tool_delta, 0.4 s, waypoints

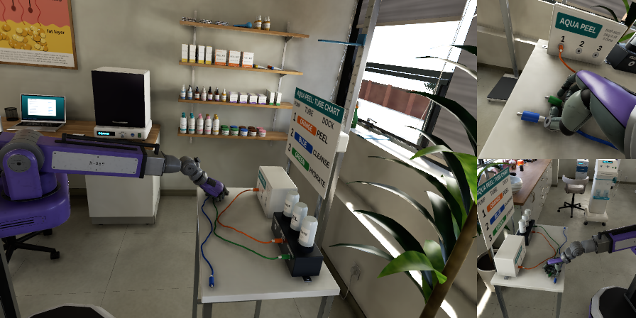R -39 646 1145, 6 91 40, 99 0 -14, 10, tips 18 27 103, 18 68 105, 6 36 87, -8 32 78, -19 32 71. Base. Camera 1523, 3 37 93, 100 -9 0

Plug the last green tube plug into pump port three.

R499500502500500500492t499505500i500494500m500500500r500500499l500500500 B500500500
